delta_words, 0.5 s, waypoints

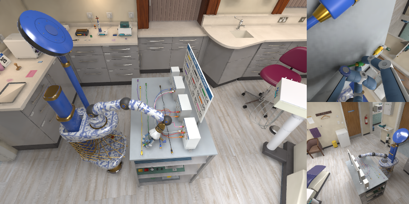R -39 1061 498, -60 70 -39, -58 -71 -39, 27, tips 0 28 102, 15 10 146, -15 10 146. Base. Camera 1968, 1 75 66, 100 -2 0

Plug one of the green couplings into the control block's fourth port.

R down 3 tipaway 0 close 20t500500500i484487491m516487492 B500500500
